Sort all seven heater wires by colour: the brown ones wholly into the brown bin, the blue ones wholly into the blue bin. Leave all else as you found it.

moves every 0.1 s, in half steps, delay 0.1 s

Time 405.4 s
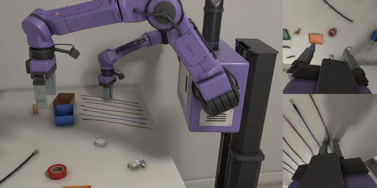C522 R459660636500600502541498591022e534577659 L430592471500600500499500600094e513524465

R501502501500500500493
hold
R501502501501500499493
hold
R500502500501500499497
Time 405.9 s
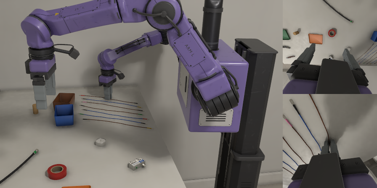C522 R459660636501600502540498591010e534577659 L430592471500600500499500600094e513524465

hold
R500496500500500500497
R500462500
R500422500
R500384500
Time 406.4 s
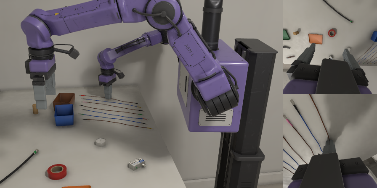C522 R459655637501600502540498591001e536577660 L430592471500600500499500600094e513524465

R500366497e524500506
R499366496e513494502
R493376495
R486394491499498499500
R475408484499496499500
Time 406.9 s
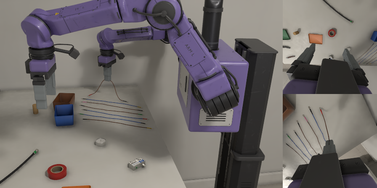C522 R458630636500600502540498591001e538575660 L430592471500600500499500600094e513524465

R462416475500492500500
R450416464500490500500
R436416455500486500500
R424420447500484500500e424426450
R412432439500482500500e414434440
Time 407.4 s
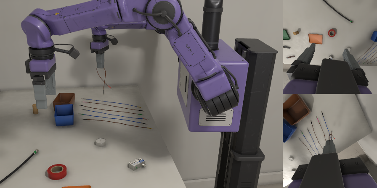C522 R448613629501600502533498594001e527561654 L430592471500600500499500600094e513524465

R403444433499480501500
R399458432499478501500
R398468430499478501500
R398480430499478501500
R401490430499480501500e410502411
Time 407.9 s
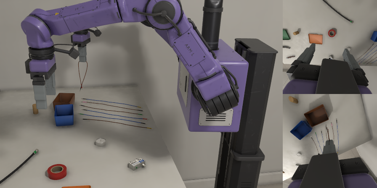C522 R428604615501600501519499598001e508552637 L430592471500600500499500600094e513523465

R406498436497480503500
R414502442500482503500
R428502452500486503500
R441502461500488503500
R456500472
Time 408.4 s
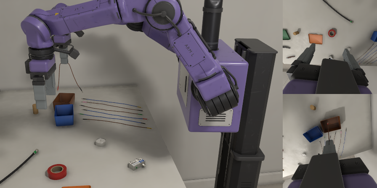C522 R411603603501600500507500600001e493555620 L430592471500600500499500600094e513524465

R468500483500494503500
R481500490
hold
R497500500500498500500
hold
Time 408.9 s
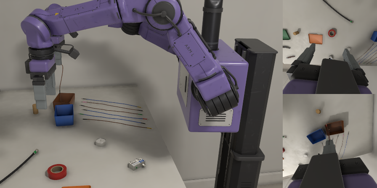C522 R407604601500600500505500600001e489557614 L430592471500600500499500600094e513524465

hold
hold
hold
hold
hold
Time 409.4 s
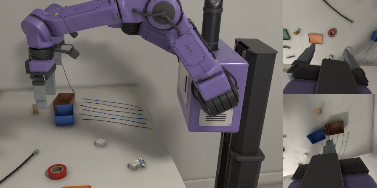C522 R407603601500600500504500600001e489557614 L430592471500600500499500600094e513524465

hold
hold
hold
hold
hold
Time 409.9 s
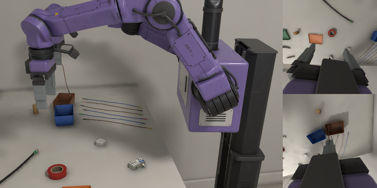C522 R407603601500600500504500600001e489557614 L430592471500600500499500600094e513524465

hold
hold
hold
hold
hold
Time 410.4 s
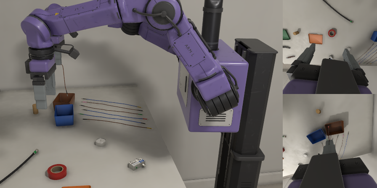C522 R407603601500600500504500600001e489557614 L430592471500600500499500600094e513524465

hold
R505540509
R507580520
R509614537e508538551
R505624551e508546549
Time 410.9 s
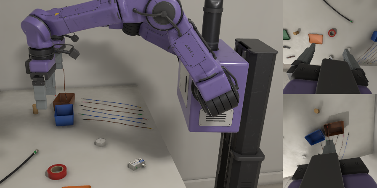C522 R408613603500600500504500600001e490560618 L430592471500600500499500600094e513524465

R505626560e509552546
R504628558e504554534
R503630540e499556523
R502632514e493556507
R500624482e488550492
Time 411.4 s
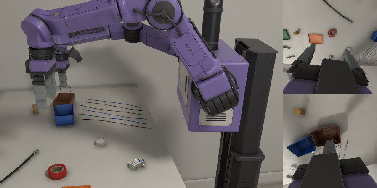C522 R408640613501600500504500600001e490571624 L430592471500600500499500600094e513523465

R498608462e483544481
R498580456e483532478
R499554463e488526484
R499528477e496512490
hold
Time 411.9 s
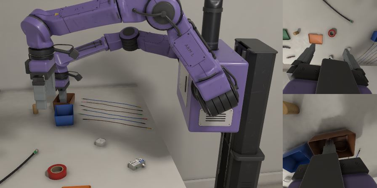C522 R408656606500600500504500600001e487578621 L430592471500600500499500600094e513524465

hold
hold
hold
hold
R500500500500500500514
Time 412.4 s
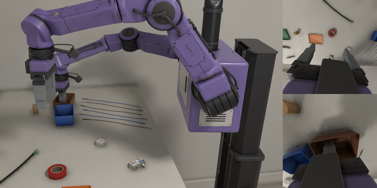C522 R408656605500600500504500600001e487578620 L430592471500600500499500600094e513524465

hold
hold
hold
R500496500
R500464500
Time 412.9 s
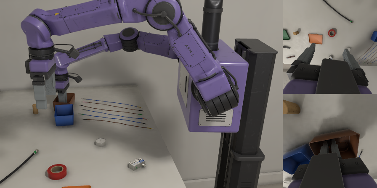C522 R408656605500600500504500600015e487578620 L430592471500600500499500600094e513524465

R503422500500500500507
R518400505500504500500
R540400512500506500500
R569424524500508500500e561444574
R593448532500508500500e579456593
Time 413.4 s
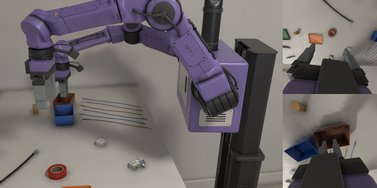C522 R413640607499600500507500600022e493567627 L430592471500600500499500600094e513524465

R610470539499508499500e589470597
R618486540499510499500e596482594
R621498540500510497500e598498587
R622506539500510497500
R621514540500508497500
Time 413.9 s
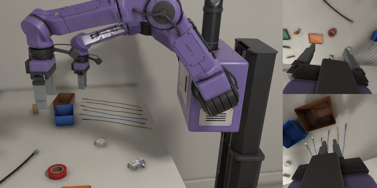C522 R436636615499600500513500599022e512564647 L430592471500600500499500600094e513524465

R621522540500508497500
R618534540500508497500
R613544537500510497500
R593550530500510497500
R570550521499510499500
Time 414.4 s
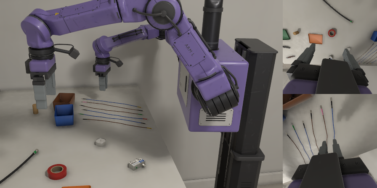C522 R459643623499600500520500598022e534574659 L430592471500600500499500600094e513524465

R542538511
R521522506
hold
R503502500501500499500
hold
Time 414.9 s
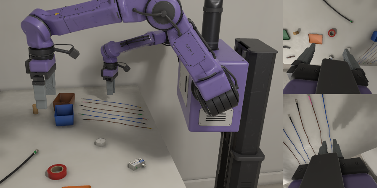C522 R464648625500600500522500597022e539579661 L430592471500600500499500600094e513523465

hold
hold
R500536500
R500568500
R503578500503500500500
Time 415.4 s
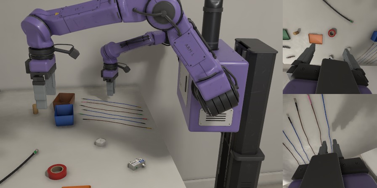C522 R464652625500600500522500597022e538579660 L430592471500600500499500600094e513523465

R501560501
R500534500503500500500
R500514500
hold
hold
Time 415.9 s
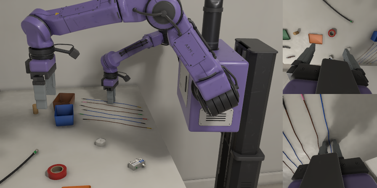C522 R464660625500600502522498597022e535578660 L430592471500600500499500600094e513523465

hold
R500502500500500500493
hold
R500502500500500500495
hold
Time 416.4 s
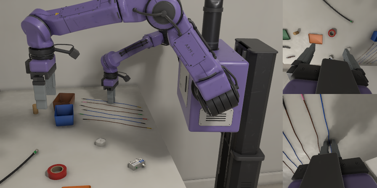C522 R464660625500600502522498597008e535578660 L430592471500600500499500600094e513523465

R500502500500500500497
hold
R500502500501500499497
hold
R500480500
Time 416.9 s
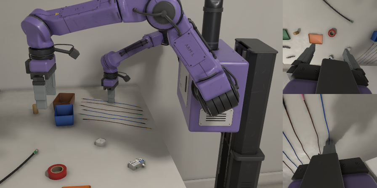C522 R464660625501600502522498597001e535578660 L430592471500600500499500600094e513523465

R500442500500500500500
R500402500
R500374500
R499366499
R496368496
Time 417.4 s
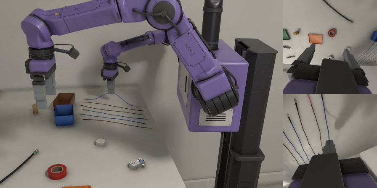C522 R464642625500600502522498597001e539578661 L430592471500600500499500600094e513524465

R491384490499498499500e492478497
R486402481499496499500
R478414469499494499500
R467416457500492500500
R455416443500488500500
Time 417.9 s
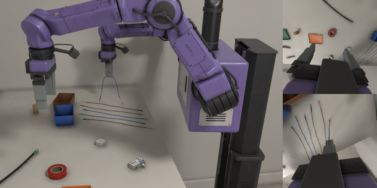C522 R461621621500600501520499598001e535571659 L430592471500600500499500600094e513524465

R445418432500486500500
R435426418500484500500
R429436408500482500500
R424450402499480501500e414438427
R422462400499480501500e414456424
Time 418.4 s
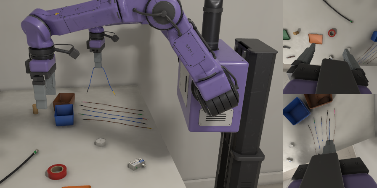C522 R448606605501600502508498600001e519554647 L430592471500600500499500600094e513524465

R421476399499480501500e414470421
R421488399499480501500e416480417
R421496399499480501500
R421500399499480501500
R425502403497480503500
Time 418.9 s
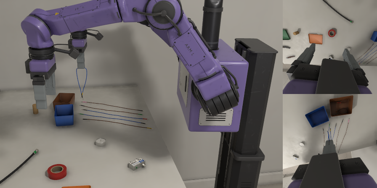C522 R432603584501600502494499600001e502549629 L430592471500600500499500600094e513523465

R430502412497482503500
R439502426497484503500
R450502437499488501500e457518431
R460500452499490501500e467520444
R471502464
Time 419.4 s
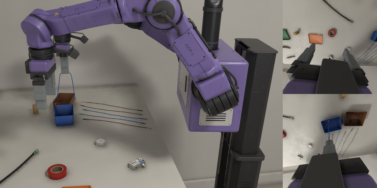C522 R420603568501600500483500599001e491551612 L430592471500600500499500600094e513523465

R480500478499496501500
hold
hold
hold
hold
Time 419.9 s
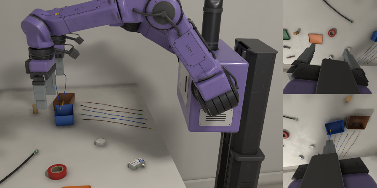C522 R418603565500600500482500598001e490552608 L430592471500600500499500600094e513524465

hold
hold
R500500500
hold
hold
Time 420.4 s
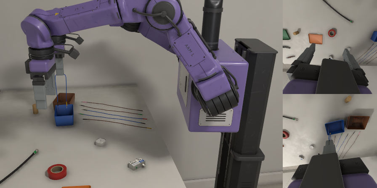C522 R418603565500600500482500598001e490552608 L430592471500600500499500600094e513524465

hold
R499540511
R497580524
R495614542e491546538
R490622552e493552541
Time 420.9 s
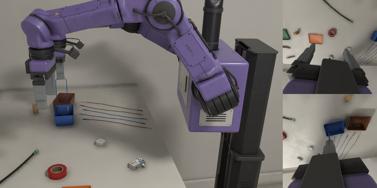C522 R417613568500600500482500598001e489556611 L430592471500600500499500600094e513524465

R489626560e492558539
R488628559e494558532
R495632539501500501500e490562522
R498632513
R505624482
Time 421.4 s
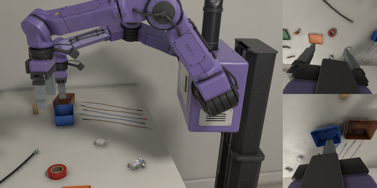C522 R415640578500600500482500598000e487568617 L430592471500600500499500600094e513524465

R508608461
R510580457
R508554464
R506528479
hold
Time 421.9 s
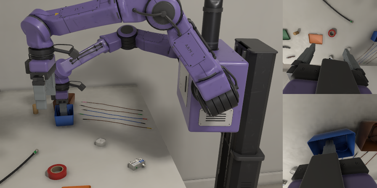C522 R417656571500600500482500598000e484574613 L430592471500600500499500600094e513524465

hold
R500500500
hold
hold
R500500500500500500515
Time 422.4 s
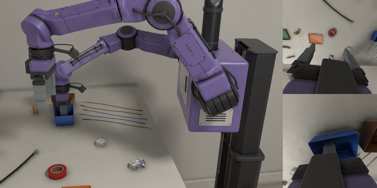C522 R417657571500600500482500598000e484574613 L430592471500600500499500600094e513524465

hold
hold
hold
R500482500
R500442500e505480509
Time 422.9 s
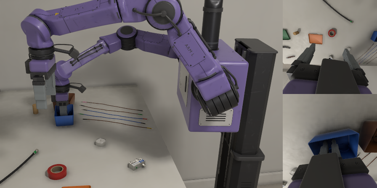C522 R417656571500600500482500598016e484574613 L430592471500600500499500600094e513524465

R508408506500502500507
R524396521500510500500
R548410543500518500500
R573436564500524500500
R589460579500526497500e572462599
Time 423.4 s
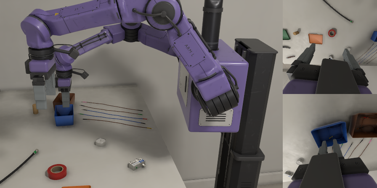C522 R423639576499600500489500599023e491564622 L430592471500600500499500600094e513524465

R600480588500528497500
R602492591500528497500
R602502591500528497500
R604510590500528497500
R604518590500528497500e605526588
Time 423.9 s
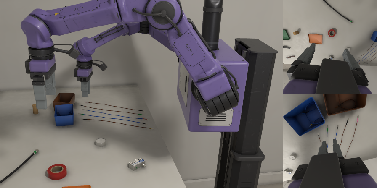C522 R442637594499600500509500600023e508561642 L430592471500600500499500600094e513524465

R602528588500528497500e610544585
R600538588500528497500e610562576
R592546579500528497500
R573550561501526499500
R551546540501524499500
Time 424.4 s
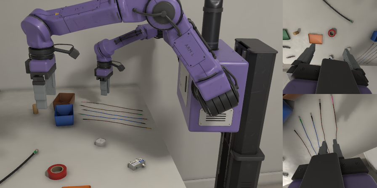C522 R461644611499600499528501596023e530572657 L430592471500600500499500600094e513524465

R527532521
hold
R503504503
hold
hold
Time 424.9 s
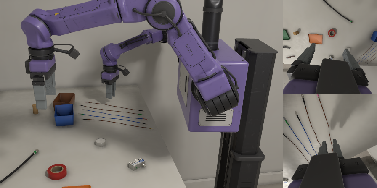C522 R465648614500600500534500594023e533575659 L430592471500600500499500600094e513524465

hold
R501536501
R501568501500502500500
R503578500501502499500
R501560501503502500500
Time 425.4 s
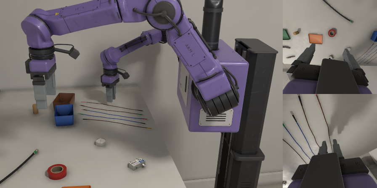C522 R465656614501600500535499594023e531575658 L430592471500600500499500600094e513524465

R500534500503500500500
hold
hold
hold
hold
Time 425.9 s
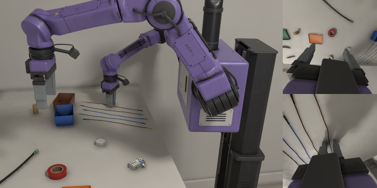C522 R465660614500600502535498594023e529575658 L430592471500600500499500600094e513524465

R501502499500500500493
hold
hold
R500502500500500500494
hold
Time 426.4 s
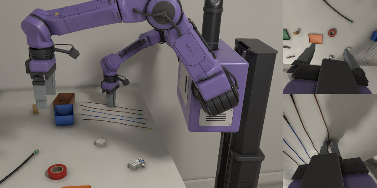C522 R465660614500600502535498594008e529575658 L430592471500600500499500600094e513524465

R500502500500500500497
hold
R501502501500500500497
hold
hold
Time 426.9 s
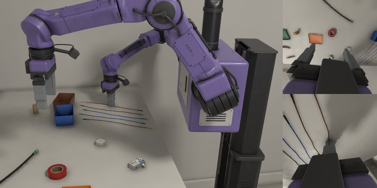C522 R465660614500600502535498594001e530575658 L430592471500600500499500600094e513524465

R500500500
R500470500
R500430500
R499390501
R500368500
R499366499
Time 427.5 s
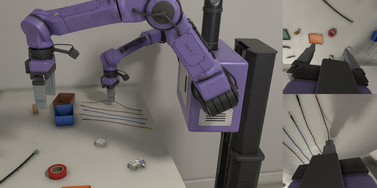C522 R465649615500600502535499594001e534574659 L430592471500600500499500600094e513524465

R495372497e506476498
R486390496500498497500e491470492
R476408494500496497500
R462416491500492497500
R448416487500490500500
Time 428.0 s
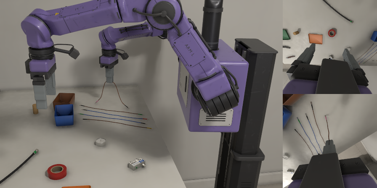C522 R462625614500600502534498594001e532568657 L430592471500600500499500600094e513524465

R433414482500488500500
R420418480500486500500
R408428477499484501500
R400442474499482501500e423456440
R394456474499480501500
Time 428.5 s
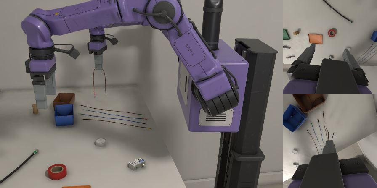C522 R448609610501600502525498597001e520554647 L430592471500600500499500600094e513523465

R391468474499480501500
R390480475499480501500
R390490475499480501500
R397498474500482503500e420514422
R407502476500484503500
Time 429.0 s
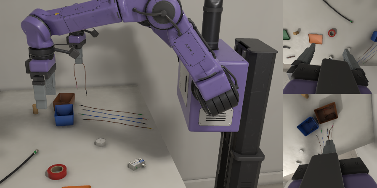C522 R425603605502600501511499599001e502552631 L430592471500600500499500600094e513523465

R422502481500486503500
R436502485500488503500
R451502490500490503500
R462500493
R476500497
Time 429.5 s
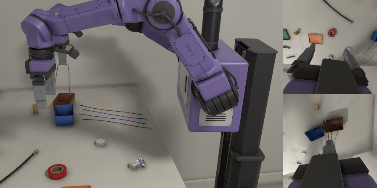C522 R411603601501600500502500600001e492556618 L430592471500600500499500600094e513523465

hold
hold
hold
hold
hold
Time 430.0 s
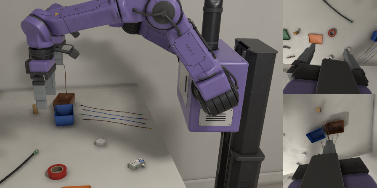C522 R409603600500600500501500600001e491557616 L430592471500600500499500600094e513523465

R500500500
hold
hold
hold
hold
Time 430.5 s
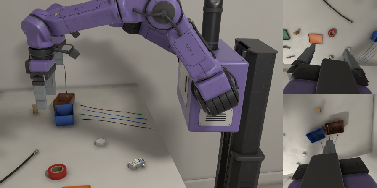C522 R409603600500600500501500600001e491557616 L430592471500600500499500600094e513523465

hold
hold
hold
R499540511
R497580524
